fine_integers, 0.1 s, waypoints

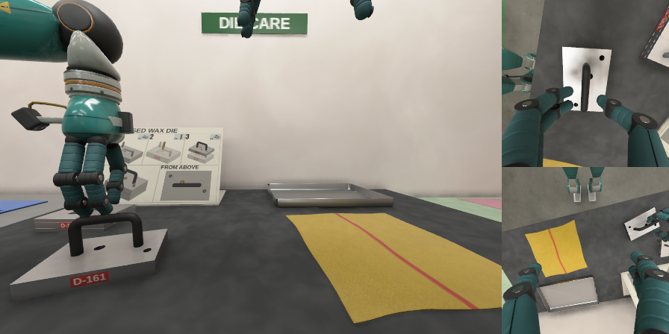R 440 -13 356, 0 0 -100, 0 100 0, 126, tips 0 -75 146, 12 74 147, -12 74 147. L 406 273 102, 0 0 -100, 90 44 0, 34, tips 0 25 145, 12 -26 146, -12 -25 146. Base. Camera 195 14 178, 98 16 -10, 16 -99 0
43968,-1257,35610,-22,-31415,3,12610,0,-7490,14558,1151,7364,14674,-1152,7364,14673,40568,27350,10171,16611,26663,33,3382,0,2544,14466,1151,-2554,14634,-1152,-2542,14611,0,0,0

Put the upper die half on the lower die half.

43904,-1220,35701,-23,-31414,-15,12610,0,-7487,14559,1152,7360,14675,-1151,7360,14675,40557,27346,9139,16741,26569,14,2747,0,2300,14539,1152,-2197,14619,-1152,-2191,14595,0,0,0
